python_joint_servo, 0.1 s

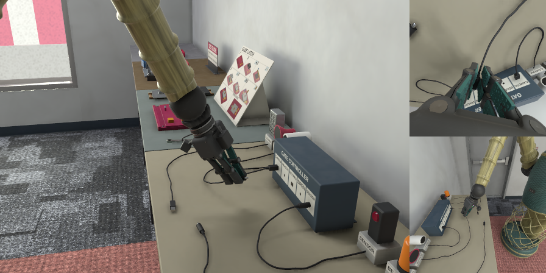R joints 140 -11 20 105 -69 -25 143, 793 -4 99, 47 -15 -87, 78 53 33, 11. Torso joints 612. Base. Camera 331 -754 557, 42 83 -37, 89 -45 -1
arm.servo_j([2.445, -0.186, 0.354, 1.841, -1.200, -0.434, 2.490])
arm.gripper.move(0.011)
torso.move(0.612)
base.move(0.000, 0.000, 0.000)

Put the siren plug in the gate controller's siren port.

arm.servo_j([2.406, -0.101, 0.380, 1.811, -1.213, -0.501, 2.270])
arm.gripper.move(0.000)
